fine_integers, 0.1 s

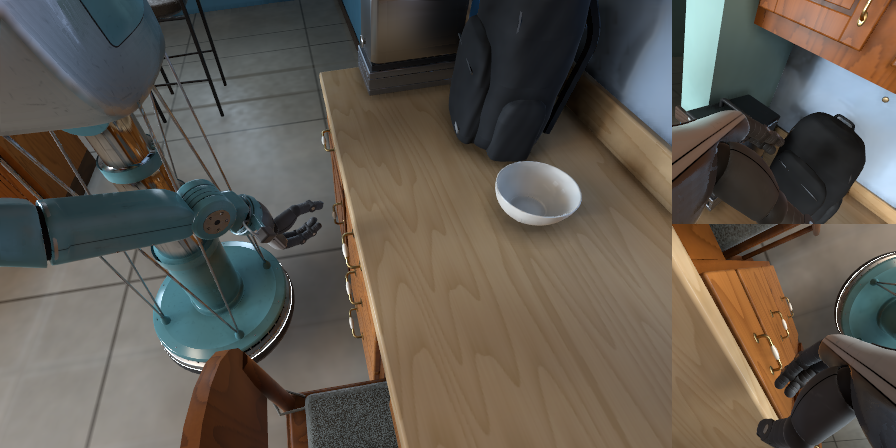R 366 -203 213, 86 47 -20, -22 0 -98, 38, tips 15 20 124, 21 73 125, 4 73 125. L 476 115 610, 62 -62 -48, -65 -75 12, 96, tips 15 12 123, 21 -106 124, 4 -106 125. Camera 377 -657 736, 4 63 -77, 99 -14 -7
36566,-20291,21313,-15148,10113,-6959,3778,1531,2044,12400,2105,7296,12533,417,7348,12517,47639,11494,61000,22497,-7565,12527,9600,1514,1192,12311,2121,-10561,12426,410,-10614,12531

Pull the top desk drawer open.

36566,-20289,21013,-15145,10111,-6958,3799,1542,2019,12402,2103,7314,12536,419,7300,12516,47639,11495,60600,22500,-7564,12527,9600,1513,1192,12311,2121,-10561,12426,410,-10614,12531
